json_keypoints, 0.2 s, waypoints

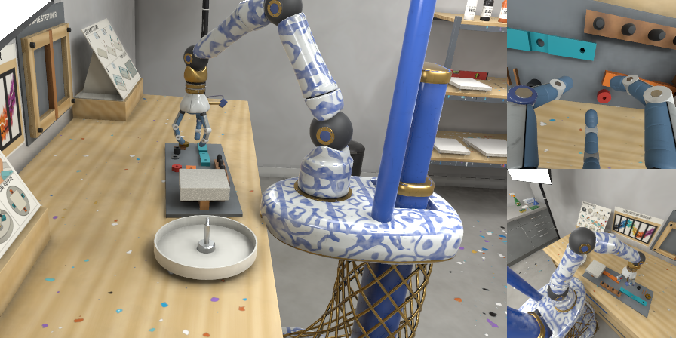R 429 -240 962, 0 3 -100, 24 97 2, 55, tips 0 -35 147, 31 18 147, -31 18 147. Base. Camera 357 1231 1475, -8 -92 -38, -100 5 8
{"arm": {"points": [429.4, -243.4, 1082.2, 419.8, -276.8, 961.3, 438.0, -203.9, 963.1], "thumb": [0.0, -35.4, 146.7], "index": [30.8, 17.8, 146.6], "middle": [-31.1, 17.8, 146.6]}, "base": [0.0, 0.0, 0.000]}

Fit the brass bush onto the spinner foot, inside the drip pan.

{"arm": {"points": [450.2, -337.6, 1058.9, 438.3, -371.7, 938.4, 463.8, -301.2, 939.3], "thumb": [0.0, -34.9, 146.7], "index": [31.0, 17.8, 146.5], "middle": [-31.2, 17.7, 146.5]}, "base": [0.0, -0.4, 0.000]}
